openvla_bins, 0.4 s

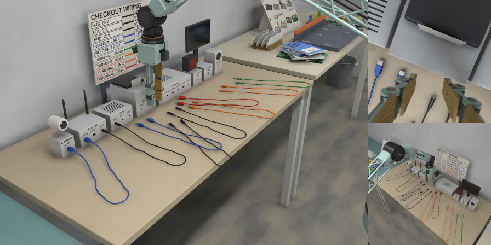R -122 -105 1677, 0 89 46, 39 -43 82, 54. Base. Camera 1567, -1 -88 -47

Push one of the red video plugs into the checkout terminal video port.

175 101 180 128 112 120 79 128 128 128
